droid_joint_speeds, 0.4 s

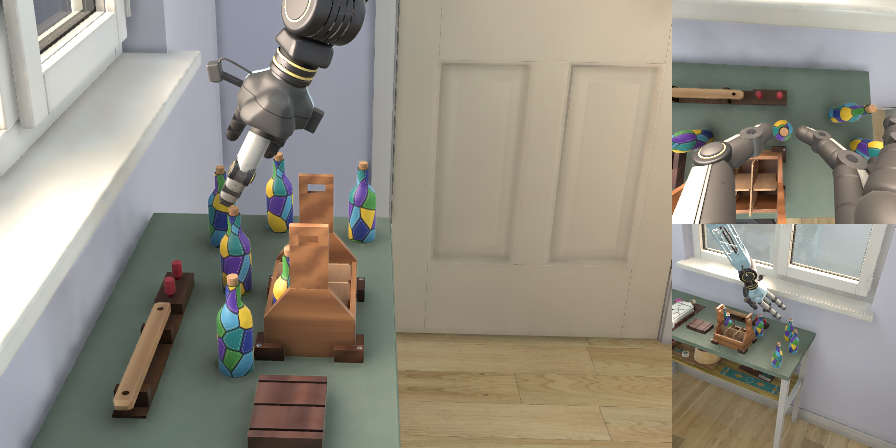R joints 27 45 5 101 33 10 35, 808 -274 176, 45 -3 -89, -1 -100 3, 30, tips 0 -28 176, 30 124 157, 0 26 178, -30 125 157. Torso joints 582. Base. Camera 605 906 670, 5 -90 -42, -100 -5 1

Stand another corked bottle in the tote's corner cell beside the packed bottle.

[0.05, 0.03, 0.05, -0.02, -0.03, 0.01, -0.06, 0.80, 0.000, 0.000, 0.000, 0.000, 0.000, 0.000, 0.000, 0.000, 0.000, 0.000, 0.000, 0.000, 0.000, 0.000, 0.000, 0.000]
